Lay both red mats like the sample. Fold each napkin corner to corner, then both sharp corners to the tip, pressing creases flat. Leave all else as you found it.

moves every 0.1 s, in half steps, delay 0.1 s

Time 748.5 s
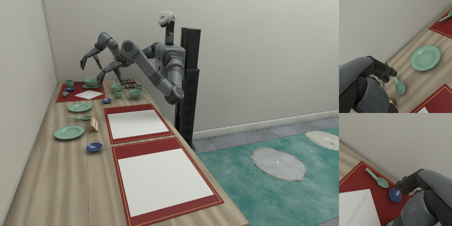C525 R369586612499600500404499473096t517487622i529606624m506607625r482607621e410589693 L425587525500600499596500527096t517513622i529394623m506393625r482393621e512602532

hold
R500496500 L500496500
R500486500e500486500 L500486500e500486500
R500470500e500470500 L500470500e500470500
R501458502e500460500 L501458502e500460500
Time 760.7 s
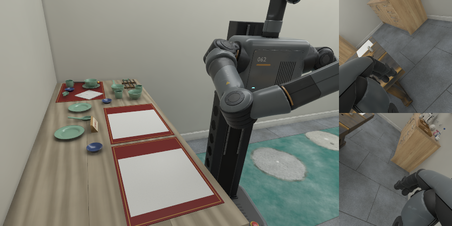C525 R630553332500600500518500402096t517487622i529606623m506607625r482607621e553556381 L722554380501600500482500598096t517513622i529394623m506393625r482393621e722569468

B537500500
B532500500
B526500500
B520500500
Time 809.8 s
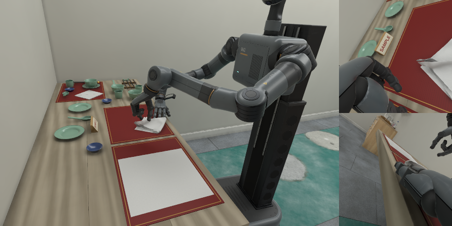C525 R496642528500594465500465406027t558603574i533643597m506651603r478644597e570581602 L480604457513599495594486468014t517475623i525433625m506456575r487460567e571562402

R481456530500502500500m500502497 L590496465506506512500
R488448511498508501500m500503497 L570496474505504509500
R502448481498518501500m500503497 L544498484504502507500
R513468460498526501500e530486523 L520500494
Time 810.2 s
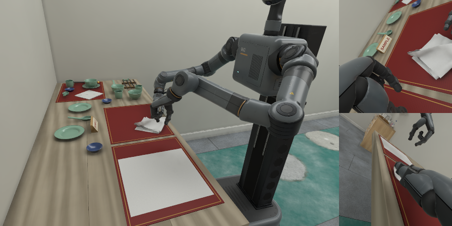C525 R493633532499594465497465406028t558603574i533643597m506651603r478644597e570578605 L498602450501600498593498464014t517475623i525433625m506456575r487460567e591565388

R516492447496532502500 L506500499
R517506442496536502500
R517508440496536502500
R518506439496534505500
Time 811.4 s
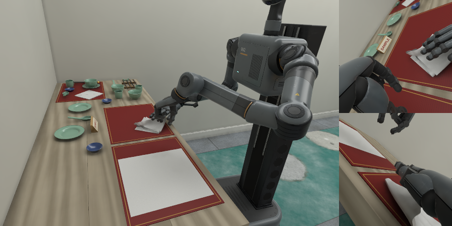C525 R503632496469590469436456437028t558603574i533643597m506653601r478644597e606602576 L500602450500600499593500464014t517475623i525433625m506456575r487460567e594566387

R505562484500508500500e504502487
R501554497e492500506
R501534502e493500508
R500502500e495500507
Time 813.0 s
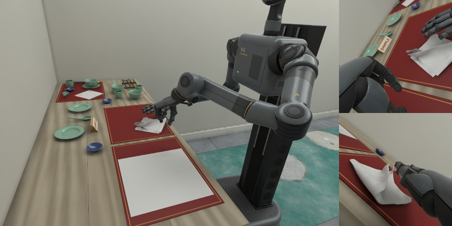C525 R491631512462590476423456454028t558603574i533643597m506653601r478644597e606602576 L500603450500600499593500464014t517475623i525433625m506456575r487460567e594566387

hold
hold
R500514496
R499530494500502500500
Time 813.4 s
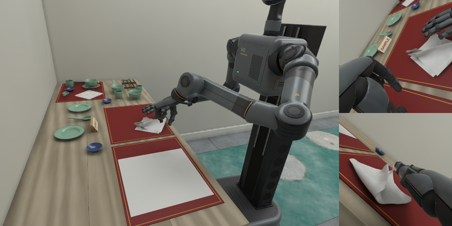C525 R491631512462590476423456454028t558603574i533643597m506653601r478644597e606602576 L500603450500600499593500464014t517475623i525433625m506456575r487460567e594566387

R497548495
R498560496
R499552498
R501530502
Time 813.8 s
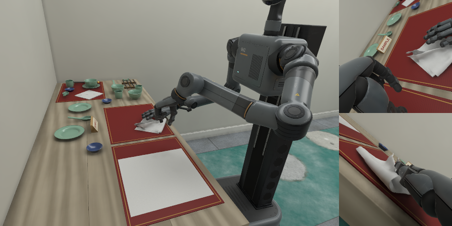C525 R491641511462590477423456454028t558603574i533643597m506653601r478644597e607603573 L500603449500600499593500464014t517475623i525433625m506456575r487460567e594566387

R501498502
R501472497
R495448485500496500500
R485438467500492500500
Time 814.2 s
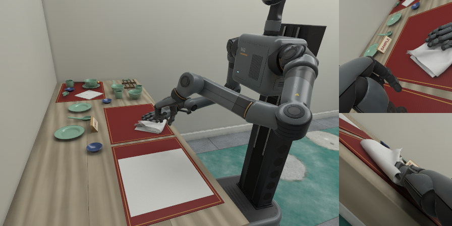C525 R491642511462590477423456454028t558603574i533643597m506653601r478644597e607603572 L500603450500600499593500464014t517475623i525433625m506456575r487460567e594566387

R474462439500484500500
R468494420500480500500
R476534440500486500500
R489558470500492500500
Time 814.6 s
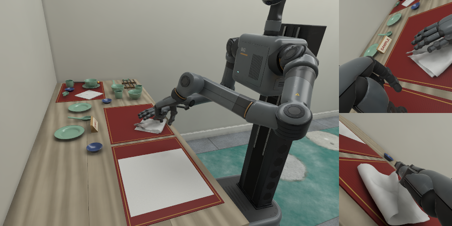C525 R487634499465590473428456446028t558603574i533643597m506653601r478644597e595604573 L500603450500600499593500464014t517475623i525433625m506456575r487460567e594566387

R497554490
R501534497498500501500
R497518495498506501500
R494508488500510500500t500501500e512508462
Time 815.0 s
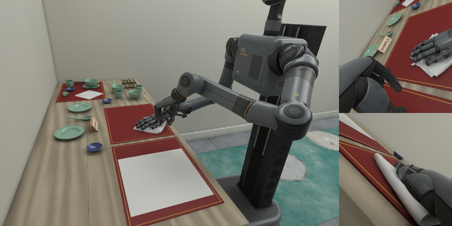C525 R485644494466590472430455444029t558603574i533643597m506653601r478644597e592604570 L500603450500600499593500464014t517475623i525433625m506456575r487460567e594566387

R492502479502516499500e516510443
R490502476502522499500e520508425
R491502478500520500500t499501500e518504430
R493500481500514500500t499501500m500499501e510502450
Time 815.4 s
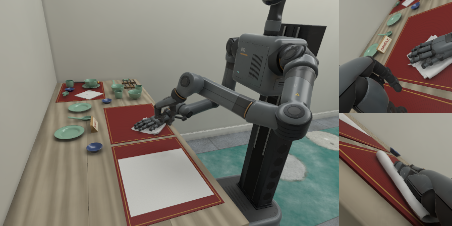C525 R483645491463590476424455453029t560602574i533643596m506653601r478644597e596606558 L500603450500600499593500464014t517475623i525433625m506456575r487460567e594566387

R495490491500508500500t499501500e502500481
R496480497e494500505
R485476497e475500517
R473480491e460500518
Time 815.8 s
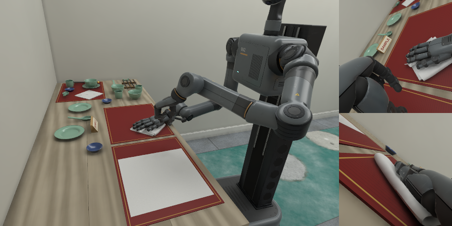C525 R482643488461589478421455458028t558603574i533643596m506653602r478644597e597606553 L500603449500600499593500464014t517475623i525433625m506456575r487460567e594566387

R473498491e461498515
R483518493e472496512
R489522496e480498506
R492516497e485498505
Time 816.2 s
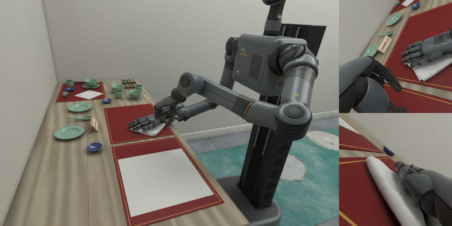C525 R477642487461590478421455458028t558603574i533643597m506653602r478644597e589606556 L500603449500600499593500464014t517475623i525433625m506456575r487460567e594566387

R495494498e484498517
R498468501e481496530
R499442503e481494534
R500430500e481492530
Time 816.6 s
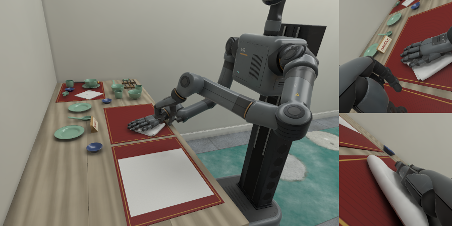C525 R476641486461589478421455458028t558603574i533643597m506653602r478644597e586605560 L500603449500600499593500464014t517475623i525433625m506456575r487460567e594566387

R502436499e484494522
R502454499
R500476500
hold
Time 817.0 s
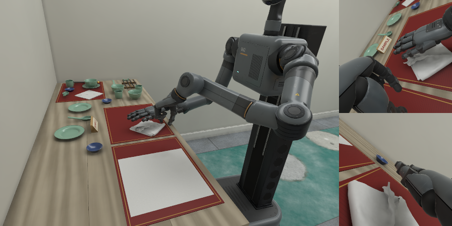C525 R476628486461589478421455458028t558603574i533643597m506653602r478644597e582604564 L500603450500600499593500464014t517475623i525433625m506456575r487460567e594566387

hold
hold
R509502509502498499500 L488504508503504505500t500501500i500499500
R521504519504494498500 L473512518508508512500
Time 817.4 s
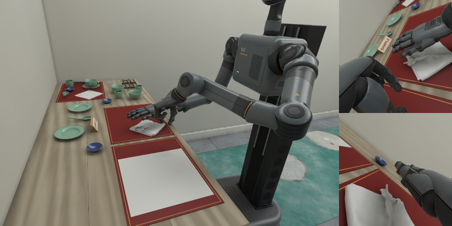C525 R476627486461590478421455458028t558603574i533643597m506653602r478644597e582604565 L500603450500600499593500463014t517475623i525433625m506456575r487460567e594566387

R536510531503490496500 L459518530512512519500
R548512541504486494500 L447522538515516526500
R558514547504484494500 L441526543517520529500
R561518550504484491500 L439528544517520529500
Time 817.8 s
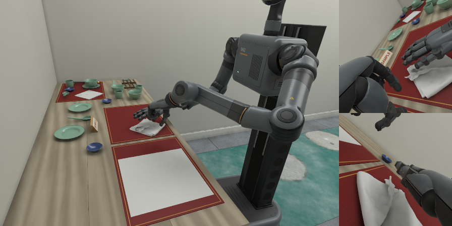C525 R485630494466591477424459450028t558603574i533643597m506653602r478644597e585602575 L490607457485598509587518455015t517476623i525432625m506456575r487460567e593570390

R555524546504484491500 L440528542517518529500
R545530540504486494500 L439528540517518529500
R532540528503490496500 L444538540518518527500
R520546517 L454546533514514522500
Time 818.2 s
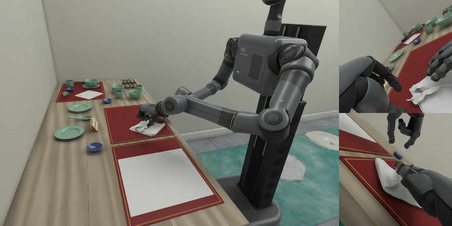C525 R496636503473593477428464441028t558603574i533643597m506653602r478644597e590596590 L476613466468591524574541446015t517476623i525432625m506456575r487460567e588575397

R509540509501498497500 L471546517507508514500
R503528501 L489538505
R499514498 L500522500
R502506499
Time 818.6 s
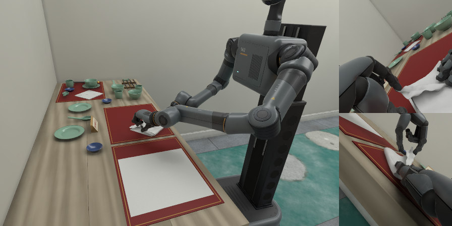C525 R498643505474594476429465440028t558603574i533643596m506653601r478644597e592595591 L471622470462587531567549444015t517476623i525432625m506456575r487460567e583575402

hold
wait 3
Rm500498502
Ri500498502
Rm500498503 L502498504
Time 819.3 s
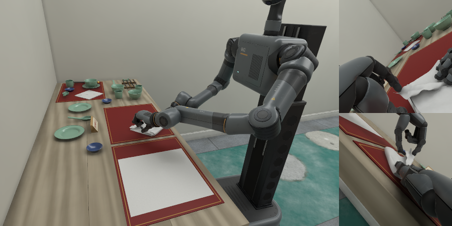C525 R498643505473593476429464440029t558603574i533643596m506654600r478644597e593596591 L471622470462587531567549445015t517476623i525432625m506456575r487460567e583576402

Rr500500501 L505496509
L505496511
L505498509
Rm500497503r500499500
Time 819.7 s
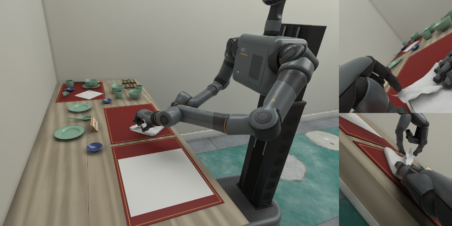C525 R498643505473593476429464440028t558603574i533643596m506654601r478645597e593596591 L472621471462587530567549445015t517476623i525432625m506456575r487460567e584577403

hold
Rr500500499 Lt500499500i500501500
Rr500500499 Lt500495500i499504500
Rr500500499
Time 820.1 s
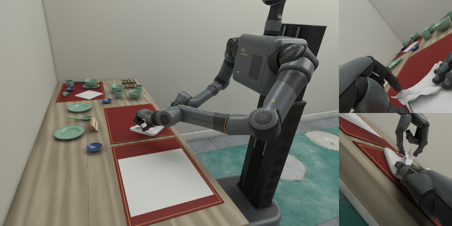C525 R498643505473593476429464440028t558603574i533642597m506653602r478643599e593596591 L472621472462587530567549445015t517475623i525432625m506456575r487460567e584577403

Rr500500498 Lt500496500i499505500
Rr500500498 Lt500497500i499505500
Rr500500497 Lt500497500i499505500
Rr500500496 Lt500496500i499505500
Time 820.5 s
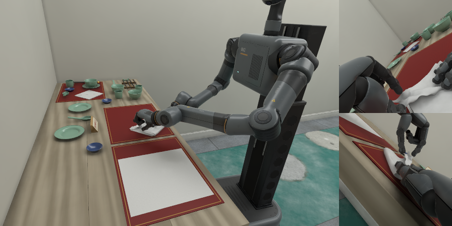C525 R498643505473593476429464440028t558603574i533642597m506653602r478643599e593596591 L472621472462587530567549445006t517470623i525438625m506456575r487460567e584577403

Rr500502493 Lt500496500i499505500
Rm500498502r500502495 Lt500496500i499505500
Rr500501500 Lt500496500i499506500
Rr500499504 Lt500496500i499506500
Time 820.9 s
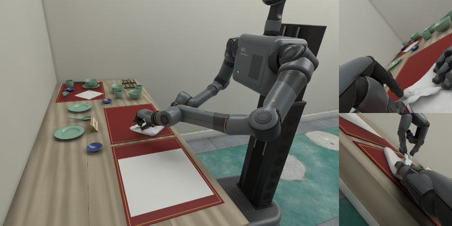C525 R498643505473593476429464440028t558603574i533643596m506653601r478645593e593596591 L472621472462587530567549445000t517466623i524444625m506456575r487460567e584577403

Lt500496500i499506499
Rr500498504 Lt500496500i499506498
Rr500499502 Lt500496500i500505498
Rm500497503r500501500 Lt500495500
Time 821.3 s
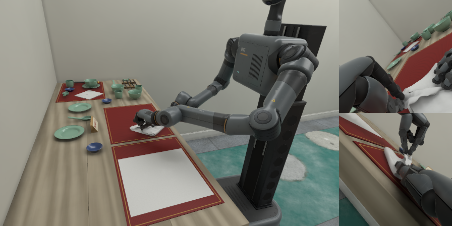C525 R498643505473593476429464440028t558603574i533643596m506653601r478644597e593596591 L472621472462587530567549445000t516462624i524450625m506456575r487460567e584577403

Ri500499502 Lt501494500i500503499
Lt501493499
Rm500497504 Lt501494499i500501500
Lt501493497i500506498m500500499r500499499
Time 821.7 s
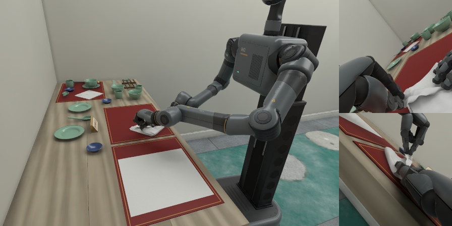C525 R498643505473593476429464440028t558603574i533643596m506653601r478645597e593596591 L472621472462587530567549445000t516459624i524448625m506456575r487460567e584577403

Ri500499500r500499500 Lt501489496i499511496m500500497r500500497
Ri500499500 Lt502487496i499513495
Ri500499501 Lt502488496m500500497r500500497
Li499512495m500500497r500500497
Lt503488496m500500497r500500497
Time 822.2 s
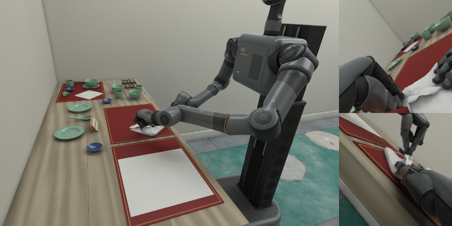C525 R498643505473593476429464440028t558603574i533643596m506653601r478644597e593596591 L472621472462587530567549445000t515457624i524449625m506456572r487460564e584577403

Lm500500497r500500497
Lm500500497r500500497
Lm500500497
Lm500500497r500499497
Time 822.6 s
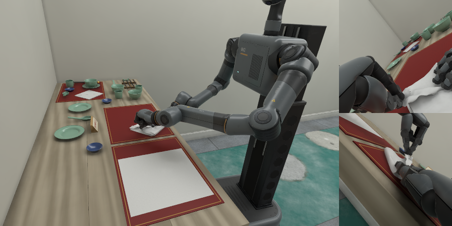C525 R498643505473593476429464440028t558603574i533643596m506653601r478644597e593596591 L472621472462587530567549445000t515457624i524450625m506456567r487460560e584577403

Ri500498501 Lm500500497
hold
Lm500499498r500499499
hold
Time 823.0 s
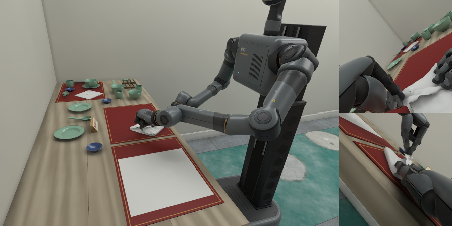C525 R498643505473593476429464440028t558603574i533642596m506653601r478644597e593596591 L472621472462587530567549445000t515457624i524450625m506456564r487459557e584577403

Ri500499502 L500498500t503489496m500499500
L502492499t503497498i500504498m500501503r500500503
L504490498501502502500t502500499i500501499m500502507r500502506
L502492499504506503500t502509500i501492500m500500507r500503507
L500498500505510504500t501514500i501486500m500500506r500501507
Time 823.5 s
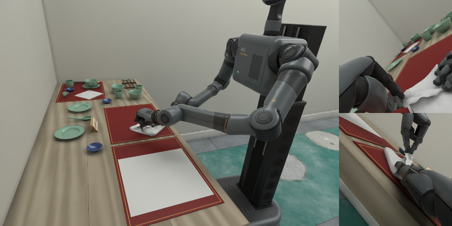C525 R498643505473593476429464440028t558603574i533643597m506653601r478644597e593596591 L472620472461587531567549444000t516458623i524449625m506456566r487459560e584577402

L498506501504510503500t501518500i502481501m500500506
L499514498503508501500t500519500i502481500
L499514498500506500500t500516500i501484500
L498510496e468446494
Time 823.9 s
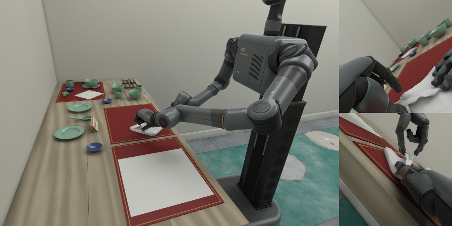C525 R498643505473593476429464440028t558603574i533643597m506653601r478644597e593596591 L472621472462585536562552441016t517476623i526430625m506457574r487460566e579567398

Le480464497
L501502497
Ri500499501 Lt500501500
L500500500
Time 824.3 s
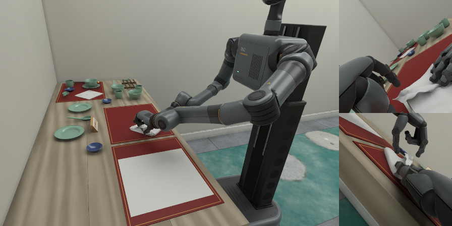C525 R498643505473593476429464440028t558603574i533642597m506653601r478644597e593596591 L472622471462585536561552440030t517486623i526421625m506457575r487460566e575560397

hold
hold
L499500503
hold
hold
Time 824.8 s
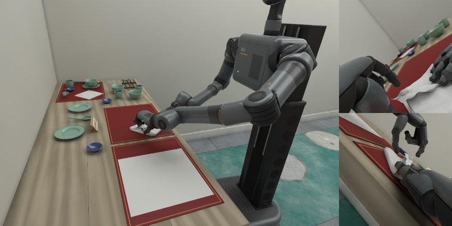C525 R498643505473593476429464440028t558603574i533643596m506653601r478644597e593596591 L472622472462585536561552440031t517486623i526421625m506457575r487460566e575561397

hold
L499498507
Rm500496503 L499496512
L498496514e506524508
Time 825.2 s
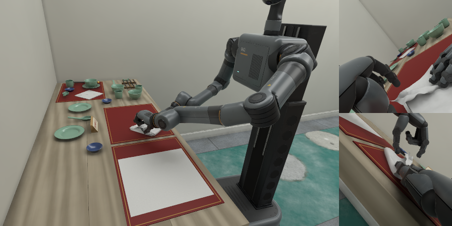C525 R498643505473593476429464440028t558603574i533643596m506653601r478644597e593596591 L472622473462585536561552440031t517486623i526421625m506457575r487460566e576562398

L497498515e505524511
Rm500497504 L496500518e504526516
L491500518499500498500e498520519
L491502518496500497500
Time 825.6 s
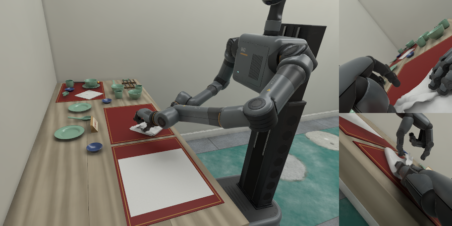C525 R498643505473593476429464440028t558603574i533643596m506653601r478644597e593596591 L471622476463585536561552440031t517486623i526421625m506457575r487460566e577567400

Ri500500501 L489500519496500497500
L488502517
L486502516496498497500
L487504518495498496500
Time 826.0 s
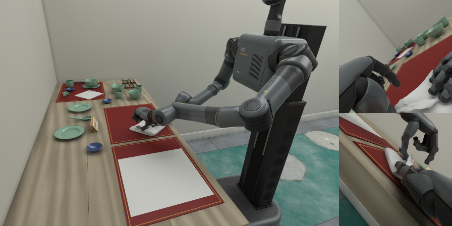C525 R498643505473593476429464440028t558603574i533643596m506653601r478644597e593596591 L469622480464587534562549439031t517486623i526421625m506457575r487460566e575570404

L486504516495498496500
L485504514495498496500
Ri500499500 L486504516495496496500
L488502513
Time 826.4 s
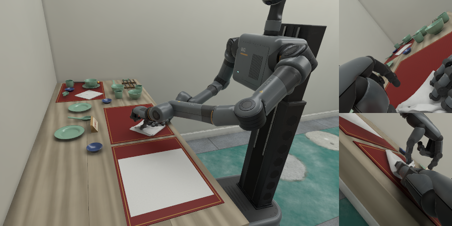C525 R498643505473593476429464440028t558603574i533643597m506653601r478644597e593596591 L466623483467589531565545439031t517486623i526421625m506457575r487460566e573572409

Ri500500499 L491502509499498498500
Ri500499499 L493502504
Ri500499499m500498503
Ri500499499
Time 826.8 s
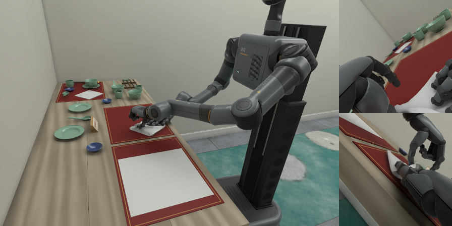C525 R498642505473593476429464440027t558603574i533642598m506652602r478644597e593596591 L465623485468590529566544439031t517486623i526421625m506457575r487460566e571573413

Ri500499498
Rm500498502
Ri500501495
Rm500498502 L499500498
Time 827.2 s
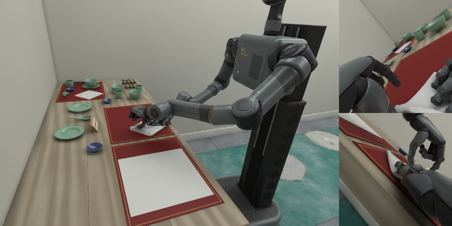C525 R498643505473593476429464440027t558603574i533641596m506653602r478644597e593596591 L465623485468590529566544439031t517486623i526421625m506457575r487460566e571573413

Ri500503497
Ri500503499m500497503 L499500498
hold
Ri500499503
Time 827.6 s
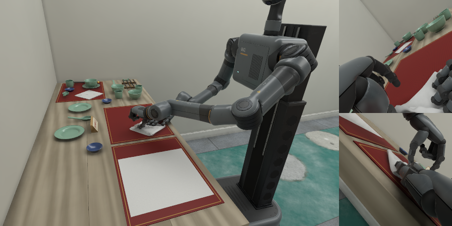C525 R498643505473593476429464440030t558603574i534645592m506653601r478644596e593596591 L465623485468590529566544439031t517486623i526421625m506457575r487460566e571573412

Ri500497504
L499502503497500499500
L496502506496500497500
Ri500499501 L492504511496500497500
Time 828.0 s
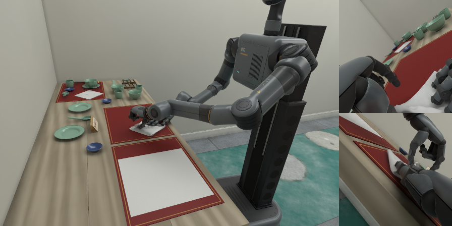C525 R498643505473593476429464440028t558603574i533643595m506653601r478644596e593596591 L465624485468590528567543439031t517486623i526421625m506457575r487460566e571573413

Rm500496504 L488504513495500496500
Ri500499502 L488506513495498494500
L488506513495498494500
L490506512495498494500
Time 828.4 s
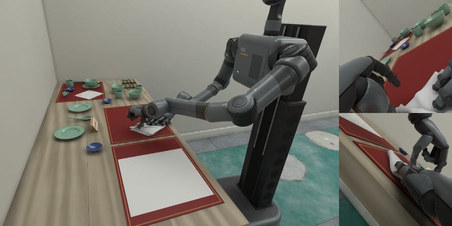C525 R498643505473593476429464440028t558603574i533643596m506653601r478644596e593596591 L462625487471592525569538438031t517487623i526421625m506457575r487460566e568572416

L491504509495498494500
Ri500499501 L493504508
Ri500499500m500497504 L497502504497500499500
hold
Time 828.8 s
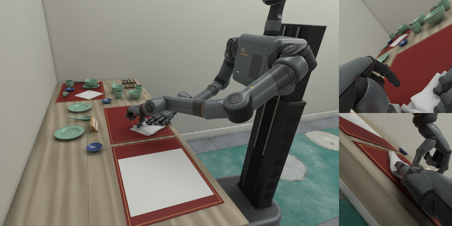C525 R498643505473593476429464440028t558603574i533643596m506653601r478644596e593596591 L461626489474594522570534438031t517487623i526421625m506457575r487460566e566570420

Ri500499501
hold
Ri500499502
hold
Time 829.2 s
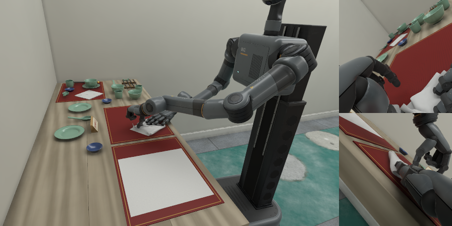C525 R498643505473593476429464440028t558603574i533643596m506653601r478644596e593596591 L461625489474594522570534437031t517487623i526421625m506457575r487460566e565570420

L501500497503500501500
Ri500498501 L502498495504500503500
L504496491505500506500
L507492487506502508500t500498500i500502500
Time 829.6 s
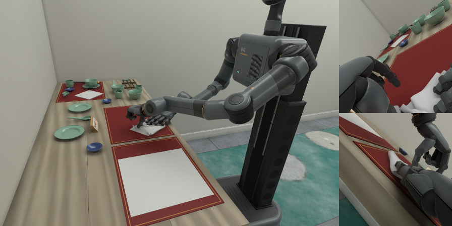C525 R498643505473593476429464440028t558603574i533643596m506653601r478644596e593596591 L461625488473593523570536438031t517487623i526421625m506457575r487460566e566571419

L508492485508502507500t500495500i499505500
L509492487508502507500t500495500
L509494487508502507500t500496500i499504500
Ri500499502 L508494485505502506500t501497500i500503500m500500499
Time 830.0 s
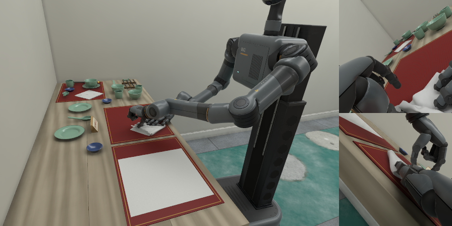C525 R498643505473593476429464440028t558603574i533642596m506653601r478644596e593596591 L463623486468590529567543439025t517482623i526425625m506457575r487460566e569572415

L510496484505504506500t500501500i500501500m500499500
L510496484505504506500t500499500i500502500
L509496487506502504500i500500499
Ri500499501 L507496487506502504500i500499500
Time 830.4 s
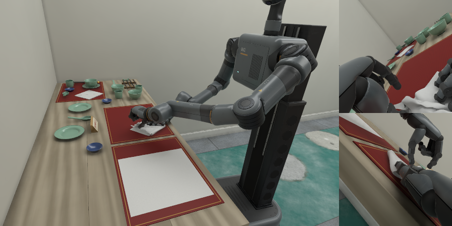C525 R498643505473593476429464440028t558603574i533642597m506653602r478644596e593596591 L465622482464587533563549440023t517481624i526428625m506456575r487460566e571571410

L507498487505502504500i500499500
L506498490502502504500
hold
L499500498
